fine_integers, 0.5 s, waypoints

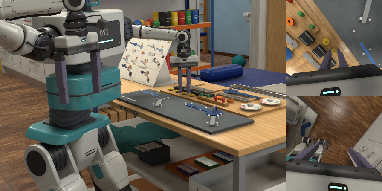R 303 -319 239, 0 0 -100, 0 -100 0, 128. L 152 589 33, 0 0 -100, -81 -59 0, 25. Base. Camera 1107 -1222 522, -53 81 -24, 84 54 -4
30322,-31905,23927,31416,-31,12,12800,15159,58948,3340,27985,-14233,20,2493,0,0,0

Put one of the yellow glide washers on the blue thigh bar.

30323,-31904,23926,31417,-31,11,12800,16161,58082,7474,27990,-14235,22,7,0,0,0
